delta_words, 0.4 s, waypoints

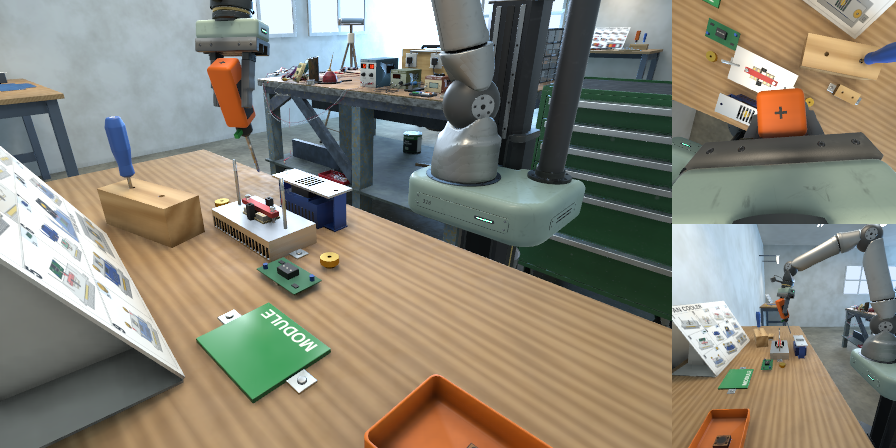R -175 103 719, -7 97 -23, -95 0 30, 42. Base. Camera 321, -1 42 91, 100 2 0

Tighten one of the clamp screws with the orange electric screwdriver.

R left 2 down 33 near 9 tipaway 0 close 10 B500499500
